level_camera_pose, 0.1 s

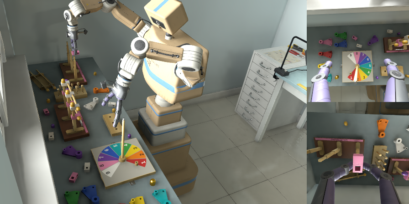R -423 817 1617, 0 100 0, 42 0 -91, 17, tips 0 -17 144, 0 16 145. L -118 738 926, -34 93 -16, -43 0 90, 126, tips 0 75 146, 0 -74 147. Base. Camera 1051, 5 58 81, 100 -9 0
R394704654500600500542500409017t500500500i500500500 L471684481466593484457500590126t500500500i500500500 B500500500

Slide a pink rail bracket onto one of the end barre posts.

R395706655501600499542499409002t500531483i500456471
